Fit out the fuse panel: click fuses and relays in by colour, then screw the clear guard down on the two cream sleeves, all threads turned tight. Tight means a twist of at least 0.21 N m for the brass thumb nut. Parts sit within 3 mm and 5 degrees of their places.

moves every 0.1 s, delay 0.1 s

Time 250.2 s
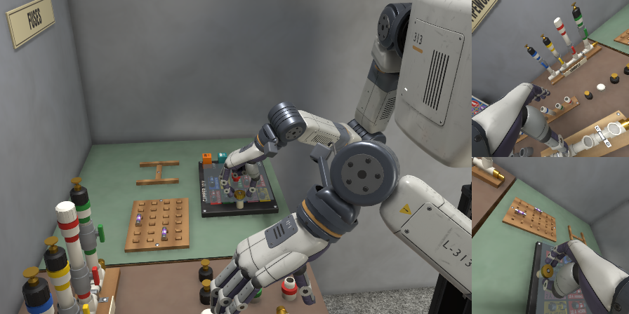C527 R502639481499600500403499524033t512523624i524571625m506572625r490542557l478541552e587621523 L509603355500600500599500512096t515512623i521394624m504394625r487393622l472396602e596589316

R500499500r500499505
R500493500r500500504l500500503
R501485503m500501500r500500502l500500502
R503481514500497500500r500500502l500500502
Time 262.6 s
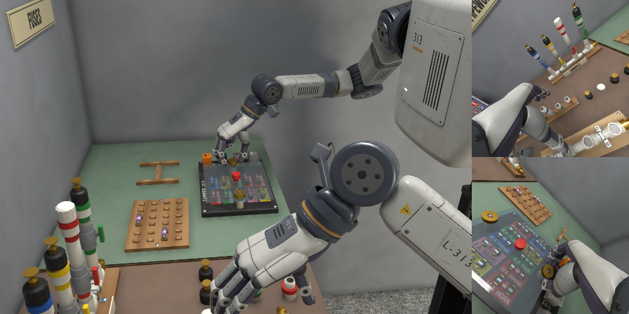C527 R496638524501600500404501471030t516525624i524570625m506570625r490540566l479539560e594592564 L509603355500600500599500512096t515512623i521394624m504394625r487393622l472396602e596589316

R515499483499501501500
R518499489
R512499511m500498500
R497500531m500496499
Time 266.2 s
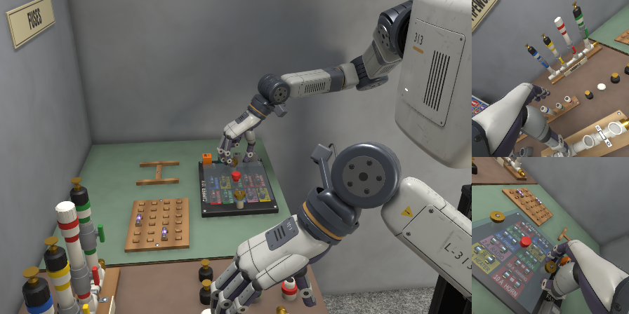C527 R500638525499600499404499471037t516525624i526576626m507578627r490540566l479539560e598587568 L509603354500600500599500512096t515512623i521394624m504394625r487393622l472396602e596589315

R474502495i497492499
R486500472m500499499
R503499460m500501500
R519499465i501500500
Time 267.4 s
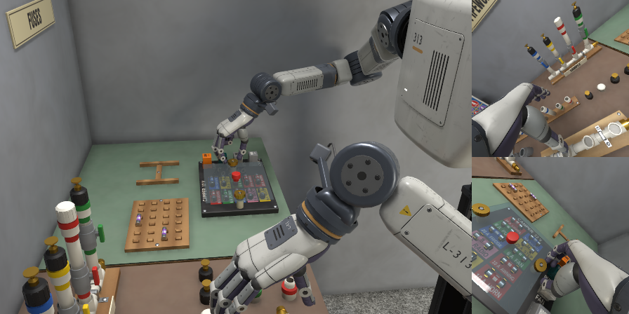C527 R494639529500600499404500471030t515524624i524570626m506569625r490540566l479539560e594584570 L509603355500600500599500512096t515512623i521394624m504394625r487393622l472396602e596589315

R503500460i499500500m500502500
R514499472t504503500m500502500
R516499496t514507501i500501500
R508498516t513511500
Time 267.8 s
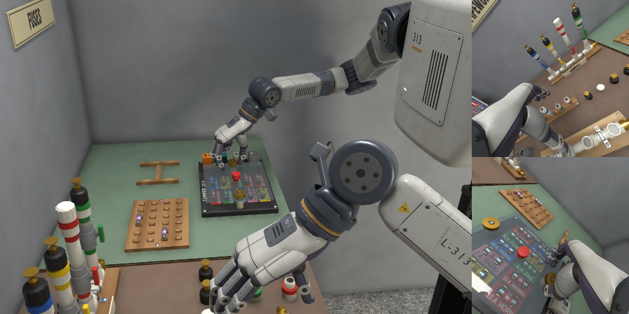C527 R495639519500600500404500471035t511519625i523569625m506570625r490540566l479539560e590589566 L509603355500600500599500512096t515512623i521394624m504394625r487393622l472396602e596589316

R504500517t503503500
Rt499500500
hold
hold
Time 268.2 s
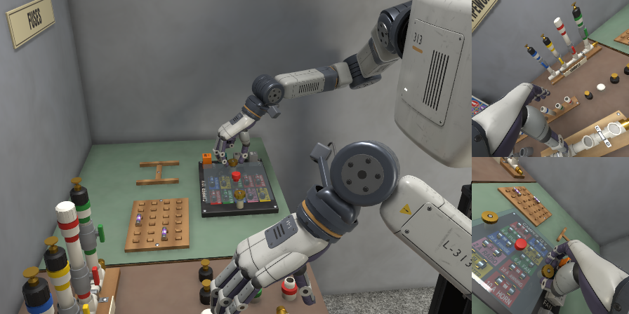C527 R497638524500600499404500471030t516525624i523570625m506570625r490540566l479539560e593586569 L509603355500600500599500512096t515512623i521394624m504394625r487393622l472396602e596589315

R500500499501500500500t499505500i500495500m500496500
hold
Rt500505500i500495500m500496500
R499500500500501500500t500500499i500494500m500496500
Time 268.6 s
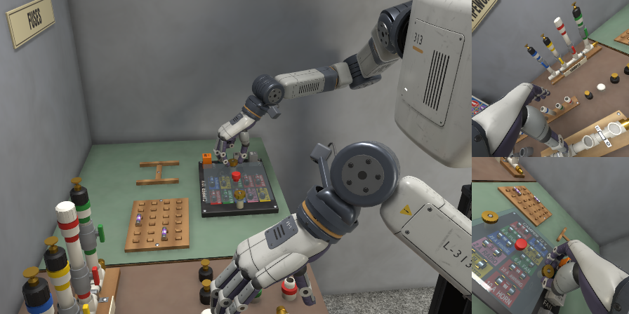C527 R497638523500600500404500471024t515527625i524566626m506567625r490540566l479539560e593586569 L509603355500600500599500512096t515512623i521394624m504394625r487393622l472396602e596589316

R499500500500507500500t500506498i500497499m500498499
R500500500500514500500t502520494i499491497m500493497r500500498l500500498
R500500500500518500500t503526491i498490496m499491496r500500497
R500500500500519500500t503525492l501500497
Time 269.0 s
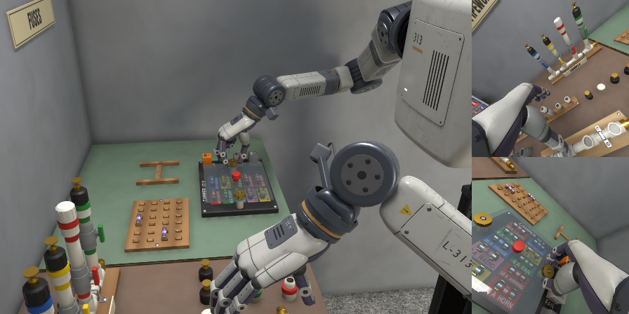C527 R497639523500600500402500482021t515529624i524564625m506565625r490540565l479539559e594589567 L509603355500600500599500512096t515512623i521394624m504394625r487393622l472396602e596589316

R499500501500519500500i498489497m499489496r500500497l501500497
R499500501501520500500t505526491i498488496m500488495r500500497
R499500501501519500500t506529488i498486495m500486494l500500498
R499500501501519500500t508532486i497485494m500485493r500500497l500500498
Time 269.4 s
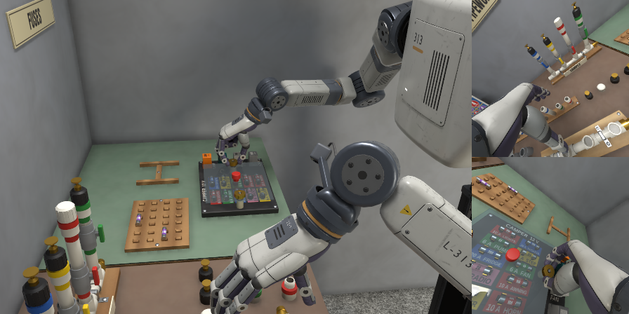C527 R497639523500600500400500508019t512530624i524563625m506565625r490540561l479539556e595597560 L509603355500600500599500512096t515512623i521394624m504394625r487393622l472396602e596589316

R499500501500519500500i497486495l500500498
R499499501500519500500t510532487r500500497l500501498
R500499501500513500500t512532487l500501498
hold
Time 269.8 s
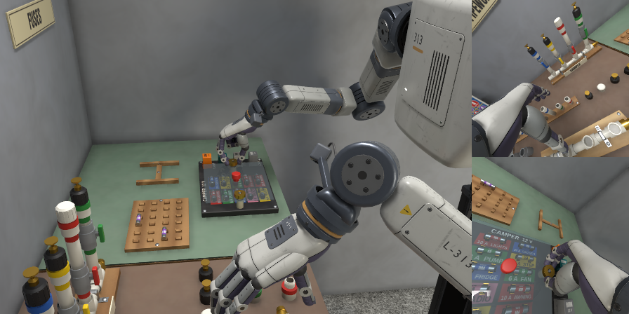C527 R497639523500600500405500531018t509531623i525562625m507565625r491540558l479540553e594604553 L509603355500600500599500512096t515512623i521394624m504394625r487393622l472396602e596589316

Rt514532486m499484493r499501499l500501499
hold
hold
R500500501501507500500t515532486i496486495r500501499l500501499
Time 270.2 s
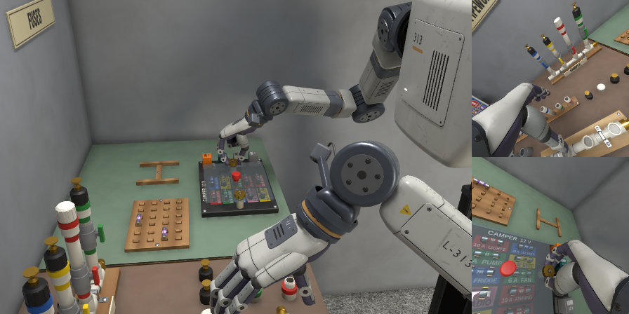C527 R497639523500600500406500533018t510531623i525562625m507565625r490541557l478541552e594605552 L509603355500600500599500512096t515512623i521394624m504394625r487393622l472396602e596589316

R500500501501515500500
R499500501500520500500
R499500501500519500500t512525491i498488496m499487495r500501500
R500500501500513500500t504509498i500496499m499496499r499500500
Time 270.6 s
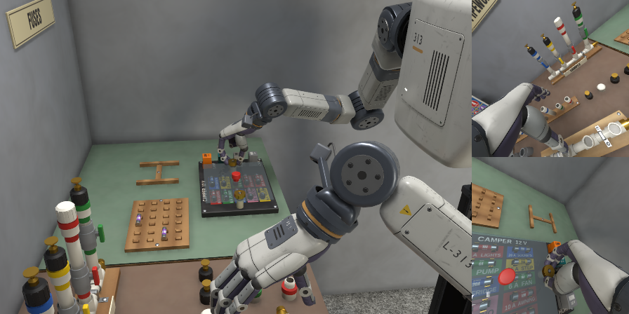C527 R497639523500600500413500549018t511530624i524563625m507565625r490542556l478542551e592609547 L509603355500600500599500512096t515512623i521394624m504394625r487393622l472396602e596589316

Rt500499500i500501500m500501500r500499500
Rt500497500i500504500m500503500r500499500
Rt501496500i499506500m500505500
Rt504491500i499509500m500508500r500499503l500500503
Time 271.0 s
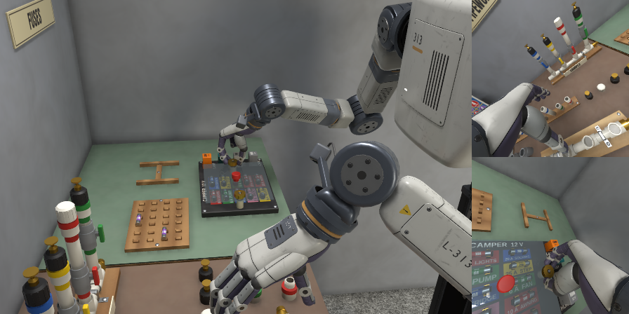C527 R497639523500600500417499556024t510527624i525565625m507568625r490541556l478542551e591611544 L509603355500600500599500512096t515512623i521394624m504394625r487393622l472396602e596589316

R500500500t504493500m500504500r500499506l501498505
Rt504496500i500504500r500499505l500499503
R500499500m499499500l501498505
R500492500i500499500r500500502
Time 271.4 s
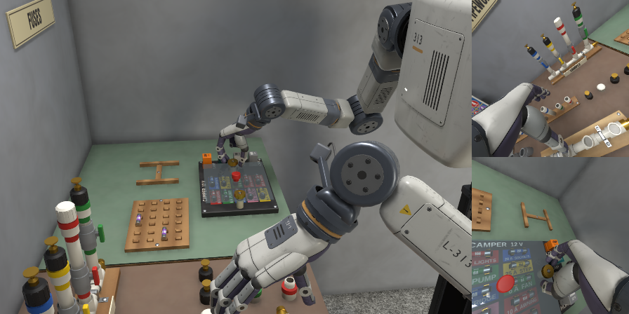C527 R497639523500600500417500556037t514521624i524573625m507573625r490540562l478540555e591611544 L509603355500600500599500512096t515512623i521394624m504394625r487393622l472396602e596589316

R500483499500499500500t500494500i500506500m500506500r500500502
R500469494500495500500t500491500i500509500m500509500r500500502l500500502
R501460487500490500500r500500502
R502462477500481500500
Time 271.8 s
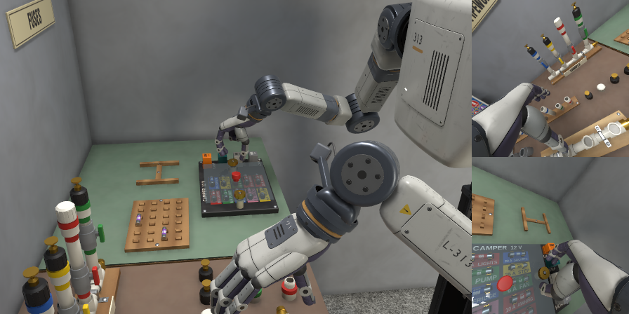C527 R497631522500600500415499553050t515515624i524579625m506579625r490540564l479539559e589611545 L509603355500600500599500512096t515512623i521394624m504394625r487393622l472396602e596589316

R503472468500473499500r500501502
R504481463500468499500
R504483462500468500500
R504484462499468500500
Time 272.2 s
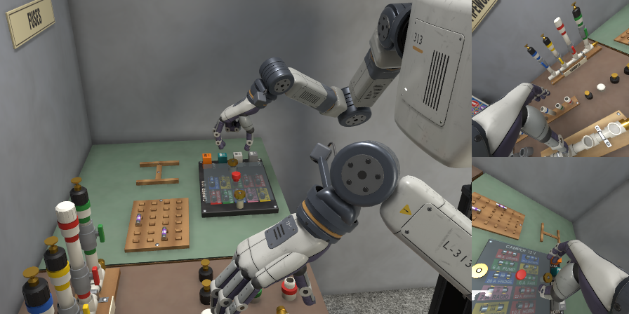C527 R498620510500600501402500521055t515512624i524582625m506582625r490540566l479539559e584607549 L509603355500600500599500512096t515512623i521394624m504394625r487393622l472396602e596589316

R504484462499468500500
R503486465499470500500
R503487469500474500500
R502492481500484500500
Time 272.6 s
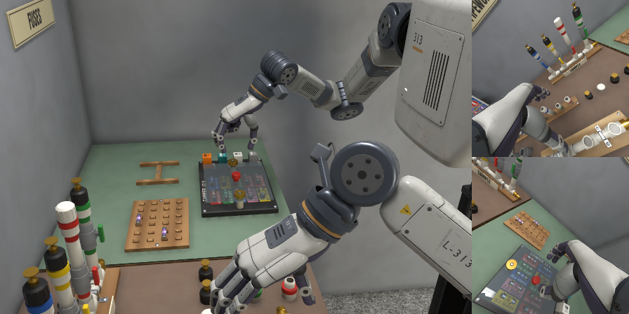C527 R500614496500600501402500481055t515512624i524582625m506582625r490540566l479539559e578604552 L509603355500600500599500512096t515512623i521394624m504394625r487393622l472396602e596589316

hold
R500500499
hold
hold
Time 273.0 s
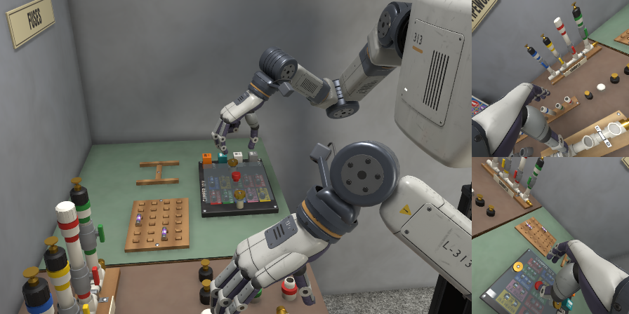C527 R500613493499600501404500471055t515512624i524582625m506582625r490540566l479539559e575603552 L509603355500600500599500512096t515512623i521394624m504394625r487393622l472396602e596589316

hold
hold
hold
hold
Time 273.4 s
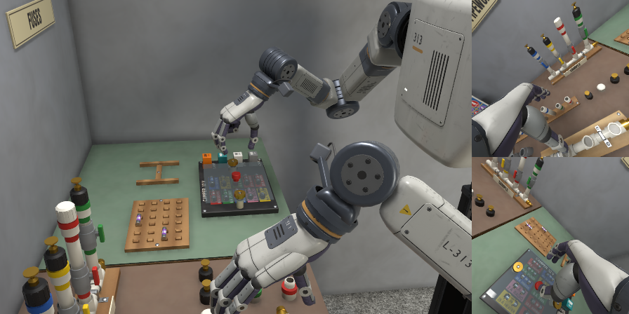C527 R500613493499600501404500472055t515512624i524582625m506582625r490540566l479539559e575603552 L509603355500600500599500512096t515512623i521394624m504394625r487393622l472396602e596589316

hold
hold
hold
hold
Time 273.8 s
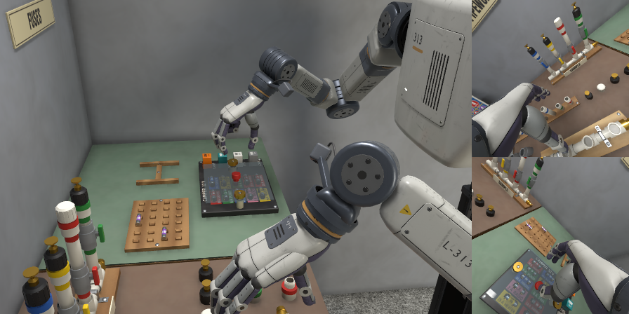C527 R500613493499600501404500472055t515512624i524582625m506582625r490540566l479539559e575603552 L509603355500600500599500512096t515512623i521394624m504394625r487393622l472396602e596589316

done
